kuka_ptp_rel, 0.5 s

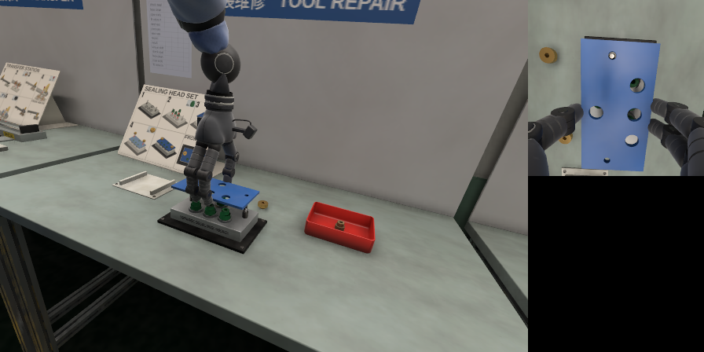R joints 3 123 -7 119 -70 26 -49, 509 -629 101, 0 0 -100, -99 17 0, 87, tips 0 -55 177, 15 54 178, -15 55 178. Torso joints 517. Base. Camera 10 -823 351, 92 15 -37, 21 -97 11

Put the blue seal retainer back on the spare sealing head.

PTP_REL {A1 -0.23, A2 -0.32, A3 -0.19, A4 0.02, A5 0.21, A6 -0.47, A7 0.02}
GRIP(72.4)
